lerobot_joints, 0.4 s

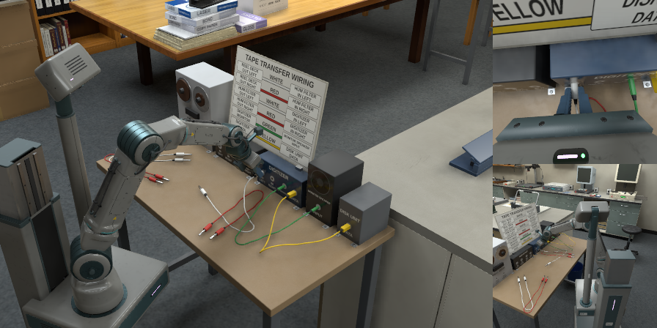R joints -39 23 30 95 -21 34 14, 341 550 58, 23 48 -85, 90 -43 0, 13. Torso joints 294. Base. Camera 975 -922 1086, -36 77 -53, 91 41 -1
{"j1.pos": -39.4, "j2.pos": 23.0, "j3.pos": 30.4, "j4.pos": 95.3, "j5.pos": -20.7, "j6.pos": 33.8, "j7.pos": 14.1, "grip.pos": 11, "t1.pos": 293.6, "forward.pos": 0.0, "left.pos": 0.0, "turn_left.pos": 0.0}

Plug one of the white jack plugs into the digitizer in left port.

{"j1.pos": -39.4, "j2.pos": 22.4, "j3.pos": 30.1, "j4.pos": 96.3, "j5.pos": -21.2, "j6.pos": 32.1, "j7.pos": 14.6, "grip.pos": 25, "t1.pos": 293.6, "forward.pos": 0.1, "left.pos": 0.0, "turn_left.pos": 0.0}
